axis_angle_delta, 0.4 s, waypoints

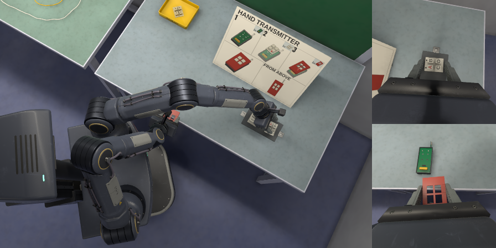R 313 188 69, 38 50 -78, 80 -61 -1, 56. L 738 60 57, 45 -36 -81, -62 -78 0, 55. Base. Camera 308 -131 1348, 5 21 -98, 98 -21 0

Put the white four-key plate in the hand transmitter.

right position: 0.0 0.0 0.0; gripper: 4.7
left position: 0.3 -0.6 -2.2; rotation: -0.42 0.73 -0.54 0.2; gripper: 1.5
base: 0.0 0.0 0.0
